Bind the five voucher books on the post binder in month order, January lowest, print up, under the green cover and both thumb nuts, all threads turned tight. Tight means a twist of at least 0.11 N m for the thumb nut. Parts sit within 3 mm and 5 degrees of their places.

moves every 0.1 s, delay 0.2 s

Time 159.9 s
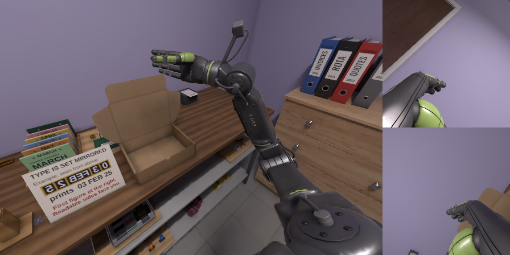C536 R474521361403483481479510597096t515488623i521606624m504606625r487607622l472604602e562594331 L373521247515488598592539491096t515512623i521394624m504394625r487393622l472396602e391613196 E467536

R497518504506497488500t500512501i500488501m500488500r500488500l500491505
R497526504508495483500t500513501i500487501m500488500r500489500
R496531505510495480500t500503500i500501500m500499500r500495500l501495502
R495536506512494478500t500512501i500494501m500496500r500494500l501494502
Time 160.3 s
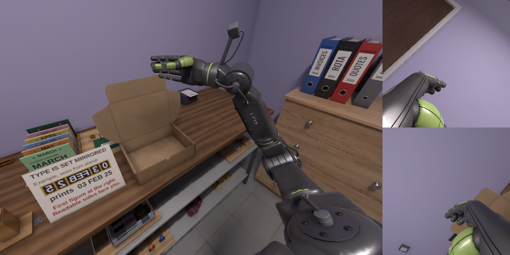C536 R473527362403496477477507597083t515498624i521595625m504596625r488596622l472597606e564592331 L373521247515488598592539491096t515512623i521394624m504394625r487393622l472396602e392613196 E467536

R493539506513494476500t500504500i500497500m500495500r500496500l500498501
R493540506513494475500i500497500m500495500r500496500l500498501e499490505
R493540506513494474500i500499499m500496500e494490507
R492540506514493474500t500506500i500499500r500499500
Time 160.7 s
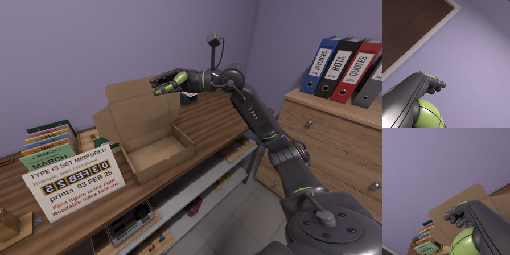C536 R470546364410533472470499595069t515507625i521590626m504591625r488590622l472592608e568587331 L373521247515488598592539491096t515512623i521394624m504394625r487393622l472396602e391613196 E467536

R491540505514493475500t501521498i500491500m500495499
R491541505513494475500t500505500i500498500m500498500
R491541505513494475500t500493500i500501500m500501500
R491541504514494475500
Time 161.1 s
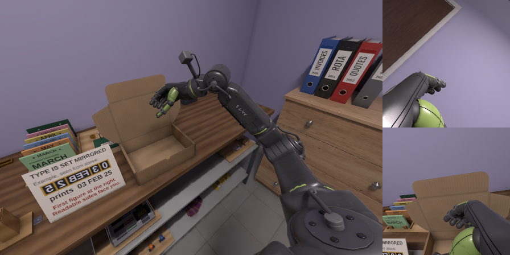C536 R467565368433570474459495591054t516517624i521585626m504586625r488589622l473591609e565583334 L373520247515488598592539491096t515512623i521394624m504394625r487393622l472396602e391613196 E467536

R491541504514494475500
R490541504513494475500
R491539504512494476500
R493533503510495480500
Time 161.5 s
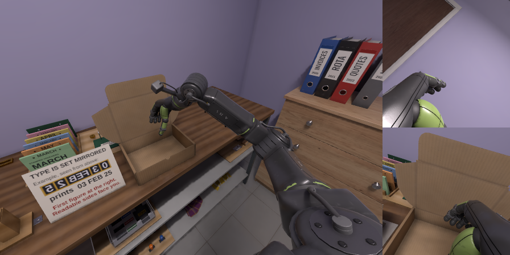C536 R465583370463591484450495586067t515506625i521588626m504588625r488589622l473591609e558581337 L373520247515488598592539491096t515512623i521394624m504394625r487393622l472396602e391613196 E467536

R495526502509496485500
R497518501506497490500e487504500
R498510500504498494500
R500504500502499497500
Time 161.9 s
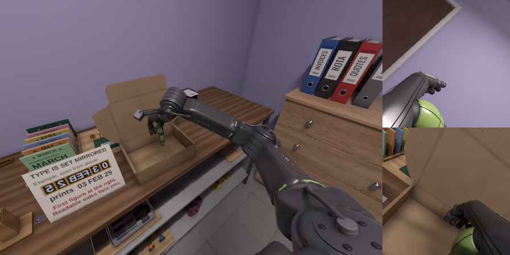C536 R463600373496600498441499581068t515505625i521589626m504588625r488589622l473591609e549580339 L373521247515488598592538491096t515512623i521394624m504394625r487393622l472396602e392613196 E467536

hold
hold
R501499499
hold
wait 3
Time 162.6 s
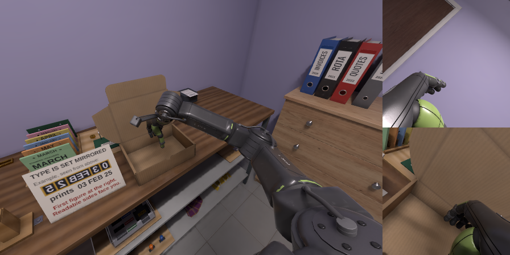C536 R462602373500600500440500580068t515505625i521589626m504588625r488589622l473591609e547581339 L373521247515488598592539491096t515512623i521394624m504394625r487393622l472396602e392614196 E467536

R502498499
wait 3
R500512501500501500500
R499525503
R498534504500501501500
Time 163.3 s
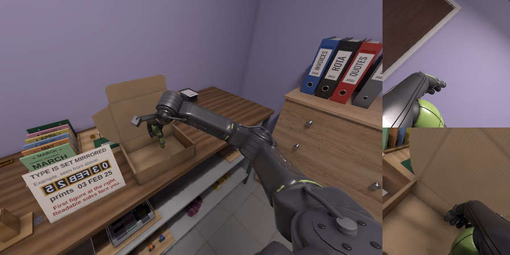C536 R462602373500600500440500580068t515505625i521589626m504588625r488589622l473591609e547581339 L373521247515488598592539491096t515512623i521394624m504394625r487393622l472396602e392614196 E467536

R499536504
R499533503501501501500
R500527502
R500520500
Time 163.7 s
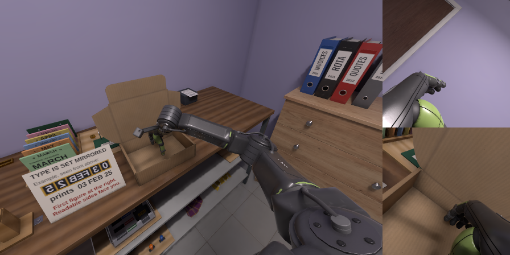C536 R462616375500600500442500581068t515505625i521589626m504588625r488589622l473591609e548587337 L373521247515488598592539491096t515512623i521394624m504394625r487393622l472396602e392614196 E467536

R501514500
R501509500
R501505500
R501502499
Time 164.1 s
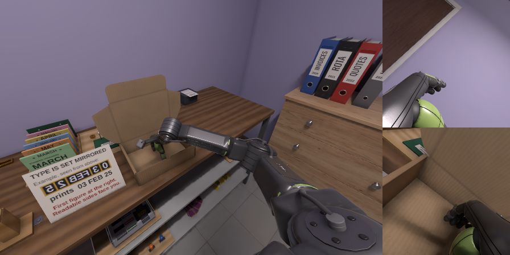C536 R461626375499600501442499582068t515505625i521589626m504588625r488589622l473591609e549590335 L373521247515488598592539491096t515512623i521394624m504394625r487393622l472396602e392614196 E467536

hold
hold
R505502502
R510502505e506503498
R517502510
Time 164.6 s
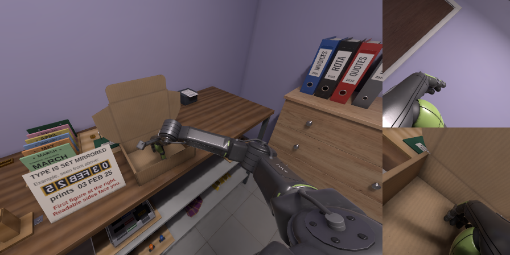C536 R461627376499600501442499582068t515505624i521589626m504588625r488589622l473591609e549591335 L373521247515488598592539491096t515512623i521394624m504394625r487393622l472396602e392614196 E467536

R522502513t497501499
R528502518
R532502520500500500500t496501499
R534502522500501500500t497500500
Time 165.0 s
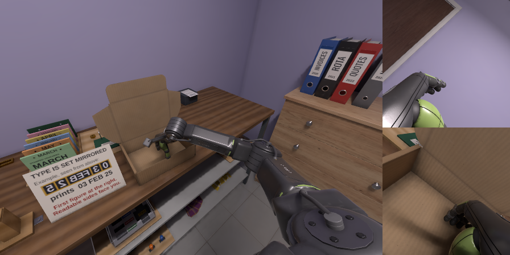C536 R467627380499600501442499582069t518505624i521589626m504588625r488589622l473591609e553590335 L373521247515488598592538491096t515512623i521394624m504394625r487393622l472396602e392614196 E467536

R533502523500502500500i500499499
R532502525500504499500t498500501
R532503526500506499500
R532503526500507500500
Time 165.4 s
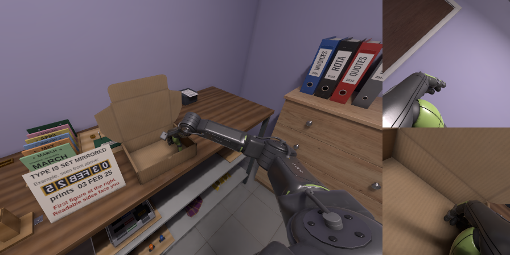C536 R478627387499600501443498582068t515505624i521589626m504588625r488589622l473591609e562587334 L373521247515488598592539491096t515512623i521394624m504394625r487393622l472396602e392614196 E467536

R531503527500508500500
R531503528500509500500
R530503527500509500500m499501501
R530503527500509500500
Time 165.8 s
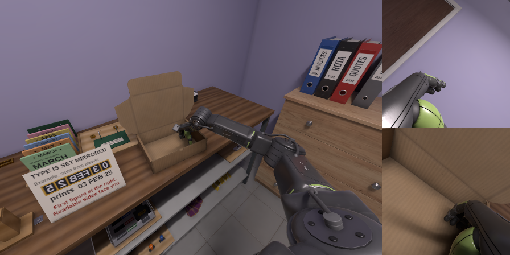C536 R492626400499600501452499588068t514505624i521588625m504588625r488589622l473591609e566585334 L373521247515488598592539491096t515512623i521394624m504394625r487393622l472396602e392614196 E467536

R531503527500508500500t500502500
R530503526500508500500t501502500l498499500
R528503524500508500500
R523504519500507500500t502501500
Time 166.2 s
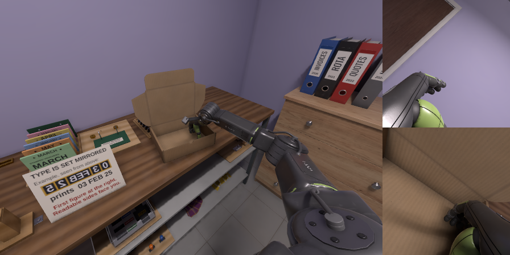C536 R504626411499600501463499593068t513505624i521588625m504588625r488589622l473591609e567583334 L373521247515488598592539491096t515512623i521394624m504394625r487393622l472396602e392614196 E467536

R518504515499506500500
R513503510t504501500l497502500
R509503506500502500500m501502500l497502500
hold
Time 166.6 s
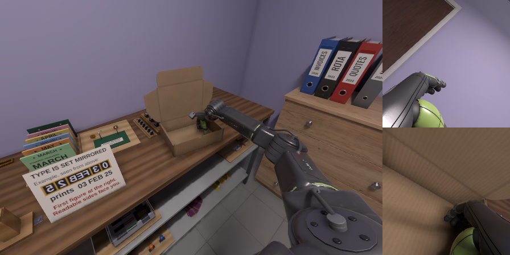C536 R513626420499600501472498596068t513505624i521588625m503587625r488589622l473589609e566582335 L373521247515488598592539491096t515512623i521394624m504394625r487393622l472396602e392614196 E467536

R504503500499501500500m501503500l499498500
R503503500499501500500
Rt500502501m500501501l499499500
R501503499l498500500
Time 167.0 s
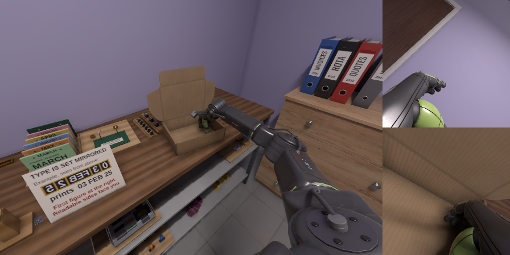C536 R515626421500600502473498596069t515505624i521588625m504589625r488589622l472591609e566582335 L373521247515488598592539491096t515512623i521394624m504394625r487393622l472396602e392614196 E467536

Rl498501500e499505499
R503502501
R506501502500502500500
R511499505500504500500m501500500l499500500
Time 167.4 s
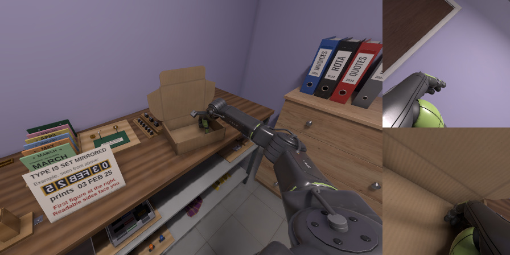C536 R515626421500600501474499596068t515506625i521588625m504590626r488589622l473589609e565582335 L373521247515488598592539491096t515512623i521394624m504394625r487393622l472396602e391613196 E467536

R516497507499505500500t501499500
R521496510500507500500t500502500i500498501m500499500l500501500
R525496512500509501500t500506500i500496501m500498500
R527497513500509501500t500509500i500494501m499497500
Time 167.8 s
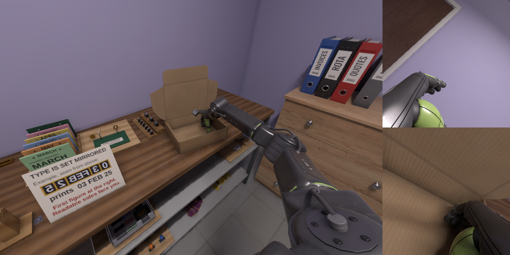C536 R519626423500600501478499598068t515506625i521588625m505589626r488589622l472589609e565581335 L373520247515488598592539491096t515512623i521394624m504394625r487393622l472396602e391613196 E467536

R528497514500509500500t500498500i500502500m500500499
R525498513501509499500t500495499
R521499510501507500500m500501500
R515499507500505500500
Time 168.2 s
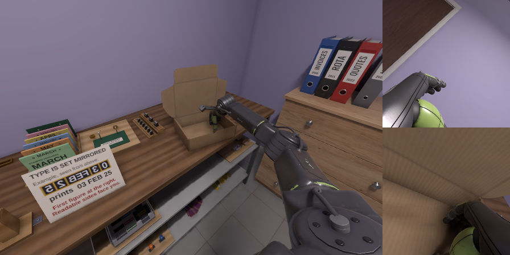C536 R529625428499600501489499599058t515512625i521583626m504587626r488589622l473590609e565580335 L373520247515488598592539491096t515512623i521394624m504394625r487393622l472396602e391613196 E467536

R509498504
R503498501t500499500
hold
hold
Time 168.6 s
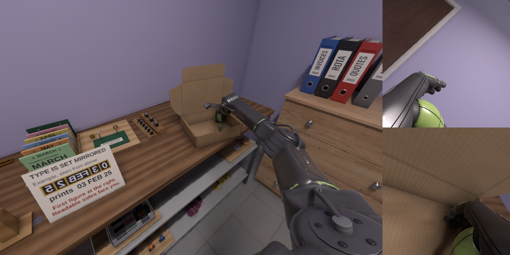C536 R537625432500600501499499600067t515506624i521588626m504588625r488589622l473590609e564578336 L373520247515488598592539491096t515512623i521394624m504394625r487393622l472396602e391613196 E467536

hold
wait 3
R497492496
R494485492500501500500
R494477490
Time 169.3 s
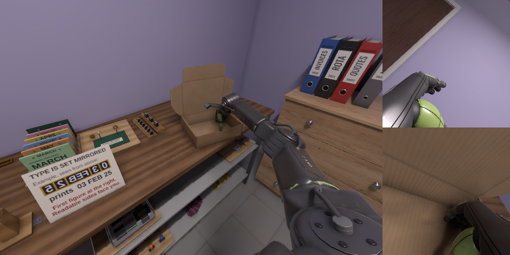C536 R537625432500600501499499600068t515505624i521588626m504588625r488589622l473590609e564578336 L373520247515488598592539491096t515512623i521394624m504394625r487393622l472396602e391613196 E467536

R495469488500502500500
R497461487500503500500
R502458485500504500500
R509463478500505501500
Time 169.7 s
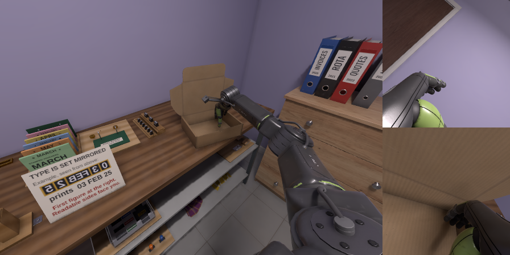C536 R535616429500600501501499600068t515505624i521588626m504588625r488589622l473590609e568576335 L373520247515488598592539491096t515512623i521394624m504394625r487393622l472396602e391613196 E467536

R516473470500506501500
R525485461500506502500
R531495454500506502500
R534499451500506502500
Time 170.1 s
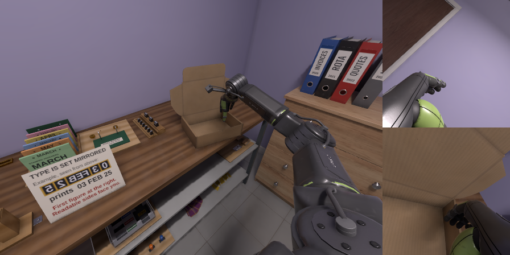C536 R538600419499600502509498600068t515505624i521588626m504588625r488589622l472590609e577571332 L373520247515488598592539491096t515512623i521394624m504394625r487393622l472396602e391613196 E467536

R534499451500506502500
R533498451499506503500
R533499451499506503500
R532499452500506502500
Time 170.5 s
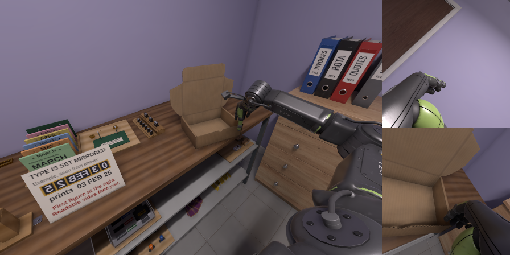C536 R553599397496600504519497598068t515505624i521588626m504588625r488589622l472590609e598562316 L373520247515488598592539491096t515512623i521394624m504394625r487393622l472396602e391613196 E467536

R529499456500505502500
R521498468499503502500
R513499481499502501500
R505500492
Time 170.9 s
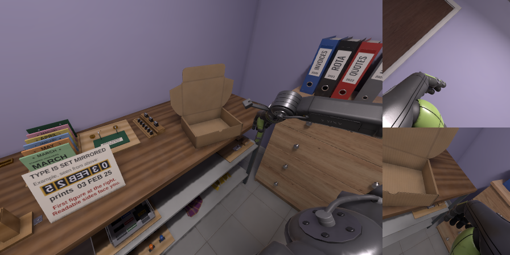C536 R566598377494600505527497596068t515505624i521588626m504588625r488589622l472590609e610541295 L373520247515488598592539491096t515512623i521394624m504394625r487393622l472396602e391613196 E467536

R501499498
hold
hold
hold
